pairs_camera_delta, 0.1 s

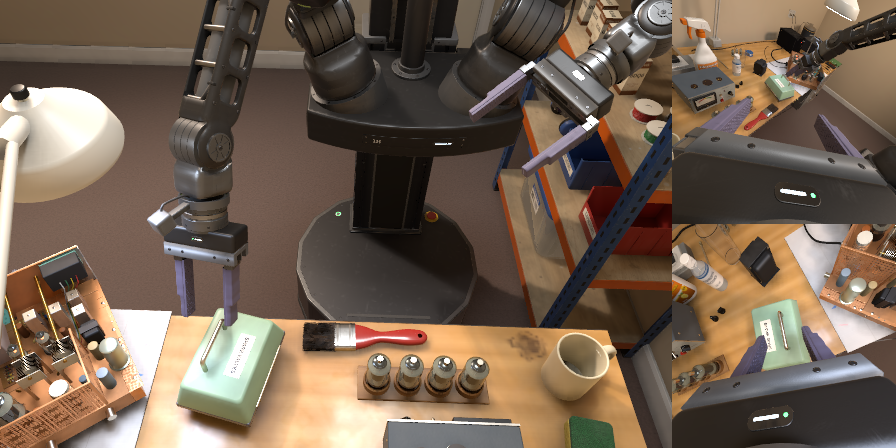R -193 133 790, -5 93 37, -96 -15 24, 60. L 247 -125 765, -80 59 9, -50 -74 44, 110. Camera 853, 1 -64 -77

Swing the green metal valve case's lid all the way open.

R: position x=+0 y=+25 z=+10 rotation rx=-0.5 ry=-0.3 rz=-0.4 grip=-3 | L: position x=+0 y=+0 z=+0
